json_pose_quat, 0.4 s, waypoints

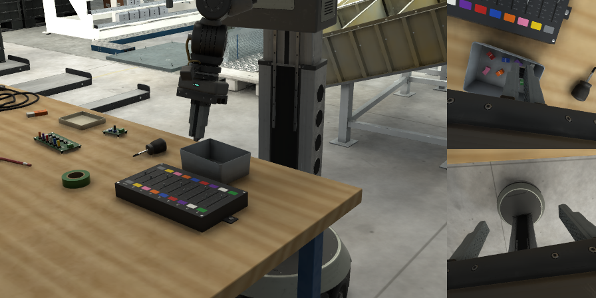R 374 -97 343, 0 0 -100, 0 -100 0, 110. L 659 102 104, 25 -4 -97, -15 -99 0, 9. Camera 1668 761 533, -80 -47 -36, -50 87 -2
{"right": {"position": [0.374, -0.097, 0.343], "rotation": [0.001, -1.000, 0.000, 0.000], "gripper": 0.110}, "left": {"position": [0.659, 0.102, 0.104], "rotation": [0.012, 0.989, -0.074, 0.126], "gripper": 0.009}}

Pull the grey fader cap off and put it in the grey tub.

{"right": {"position": [0.375, -0.097, 0.343]}, "left": {"position": [0.609, 0.129, 0.088], "rotation": [0.006, 0.996, -0.065, 0.063], "gripper": 0.000}}
